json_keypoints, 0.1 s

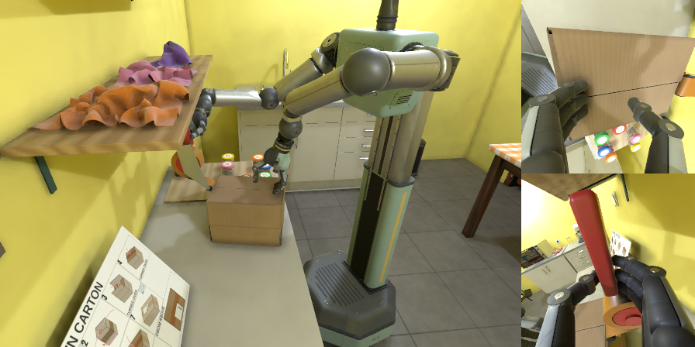R 743 -118 384, 44 89 -14, 83 -46 -30, 16, tips 0 -18 145, 23 13 146, 0 16 146, -23 19 147. L 510 33 223, 29 -18 -94, 80 -50 34, 60, tips 0 39 145, 23 -38 147, 0 -38 147, -23 -38 147. Base. Camera 870 862 786, -33 -80 -50, -92 38 -1
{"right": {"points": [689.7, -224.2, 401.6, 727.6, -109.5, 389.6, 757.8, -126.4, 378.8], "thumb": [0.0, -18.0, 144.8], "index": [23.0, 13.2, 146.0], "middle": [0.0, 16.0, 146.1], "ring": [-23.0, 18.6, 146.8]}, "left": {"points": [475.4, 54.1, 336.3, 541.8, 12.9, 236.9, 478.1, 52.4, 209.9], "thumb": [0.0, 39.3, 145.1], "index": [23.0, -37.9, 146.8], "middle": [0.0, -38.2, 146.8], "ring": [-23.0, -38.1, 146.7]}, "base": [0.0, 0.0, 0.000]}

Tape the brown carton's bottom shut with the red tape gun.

{"right": {"points": [682.1, -211.0, 412.0, 728.3, -100.9, 395.6, 746.5, -111.2, 391.7], "thumb": [0.0, 11.1, 130.0], "index": [23.0, 2.2, 141.3], "middle": [0.0, -1.5, 138.7], "ring": [-23.0, -7.2, 136.3]}, "left": {"points": [475.2, 56.0, 329.7, 542.7, 14.0, 231.1, 478.3, 53.8, 203.1], "thumb": [0.0, 39.7, 145.7], "index": [23.0, -43.9, 147.6], "middle": [0.0, -39.2, 147.3], "ring": [-23.0, -39.5, 147.5]}}
